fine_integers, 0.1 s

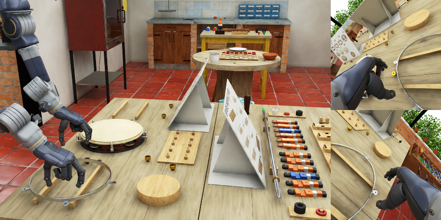R 485 -305 96, 0 0 -100, 98 20 0, 72, tips 15 3 124, 24 90 125, 7 90 125, -10 40 66, -21 39 59. L 393 -22 96, 0 0 -100, -91 -41 0, 71, tips 15 -4 124, 23 -90 125, 7 -89 125, -10 -40 66, -21 -39 60. Base. Camera 966 -1187 654, -18 93 -33, 98 19 -1
48499,-30513,9607,19837,24349,-9,7212,1516,326,12428,2386,9041,12499,654,9034,12520,-958,4041,6563,-2130,3918,5938,39325,-2150,9585,26359,-17011,-4,7073,1483,-382,12450,2350,-8966,12524,659,-8944,12542,-1011,-3996,6595,-2147,-3946,5955,0,0,0

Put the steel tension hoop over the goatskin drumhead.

48263,-30471,7449,19828,24347,5,7241,1542,350,12428,2383,9045,12496,651,9051,12522,-959,4041,6568,-2099,3922,5874,39089,-2210,7449,26364,-17019,38,7046,1475,-424,12429,2339,-8924,12521,657,-8961,12544,-1022,-3997,6569,-2124,-3947,5966,-5,-2,-2
